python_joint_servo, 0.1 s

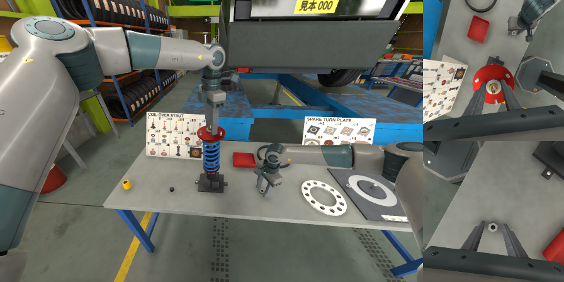R joints 86 44 -110 101 -98 68 -52, 591 -267 17, 0 0 -100, 94 35 0, 50. L joints 119 9 -110 75 -58 84 -4, 650 -1 361, 0 0 -100, -90 -44 0, 41. Torso joints 687. Base. Head 0 36. Camera 144 -2 668, 81 0 -59, 0 -100 0
right.servo_j([1.497, 0.770, -1.916, 1.759, -1.708, 1.189, -0.906])
right.gripper.move(0.050)
left.servo_j([2.080, 0.158, -1.928, 1.317, -1.018, 1.463, -0.078])
left.gripper.move(0.041)
torso.move(0.687)
base.move(0.000, 0.000, 0.000)
head.move(0.000, 0.627)

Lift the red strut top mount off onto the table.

right.servo_j([1.506, 0.773, -1.913, 1.767, -1.702, 1.198, -0.905])
left.servo_j([2.087, 0.157, -1.924, 1.311, -1.014, 1.473, -0.083])
left.gripper.move(0.028)
